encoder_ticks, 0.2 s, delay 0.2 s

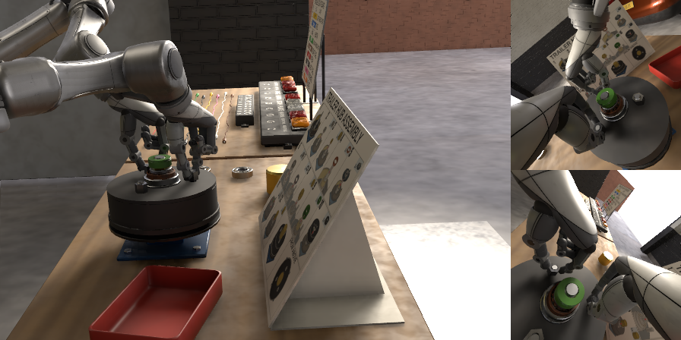R joints 98 50 -80 104 97 -49 12, 649 5 141, 0 -1 -100, 44 90 -1, 5, tips 16 35 134, 17 66 135, 7 48 75, -11 44 66. L joints 113 57 -99 134 67 -68 104, 562 56 142, -1 -1 -100, -100 7 1, 4, tips 16 -37 133, 17 -68 135, 7 -47 76, -11 -43 67. Torso joints 544. Base. Camera 789 -1104 487, -2 95 -30, 100 1 -4
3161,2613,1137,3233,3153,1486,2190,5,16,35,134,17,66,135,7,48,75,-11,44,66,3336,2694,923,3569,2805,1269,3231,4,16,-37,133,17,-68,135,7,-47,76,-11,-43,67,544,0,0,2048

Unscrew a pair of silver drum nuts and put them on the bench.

3080,2465,1348,2921,3449,1124,1436,0,18,52,128,20,48,129,7,48,70,-11,45,62,3412,2527,920,3448,3083,1005,3704,0,17,-52,129,19,-52,130,7,-47,71,-11,-44,63,544,0,0,2048
